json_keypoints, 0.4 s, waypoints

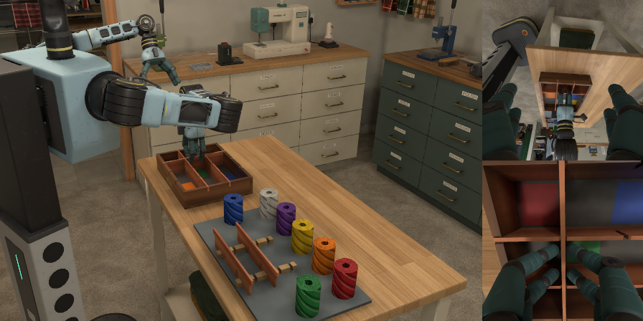R 461 -16 58, -1 1 -100, -39 -92 0, 9, tips 19 -12 130, 19 13 131, -19 13 131, -19 -13 131. L 533 236 250, -14 -46 -88, 95 -31 1, 112, tips 19 66 131, 19 -66 131, -19 -66 131, -19 66 131. Base. Camera -504 -1116 748, 66 61 -44, 67 -74 0
{"right": {"points": [462.6, -16.5, 177.9, 466.9, -2.6, 57.9, 455.7, -28.9, 57.9], "thumb": [18.5, -12.1, 130.3], "index": [18.6, 12.6, 130.7], "middle": [-18.6, 13.3, 131.3], "ring": [-18.6, -12.6, 131.3]}, "left": {"points": [550.0, 291.1, 355.1, 595.4, 215.9, 250.2, 470.1, 256.3, 249.5], "thumb": [18.6, 66.1, 131.0], "index": [18.6, -66.1, 131.0], "middle": [-18.6, -66.1, 131.0], "ring": [-18.6, 66.1, 131.0]}, "base": [0.0, 0.0, 0.000]}

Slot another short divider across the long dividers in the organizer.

{"right": {"points": [462.5, -18.9, 204.3, 467.5, -3.5, 84.3, 454.8, -32.9, 84.3], "thumb": [18.5, -13.9, 131.3], "index": [18.6, 13.6, 131.7], "middle": [-18.6, 14.1, 131.3], "ring": [-18.6, -14.1, 131.3]}, "left": {"points": [550.0, 290.9, 355.1, 595.4, 215.6, 250.3, 470.1, 256.2, 249.5]}, "base": [-0.1, 0.0, 0.000]}
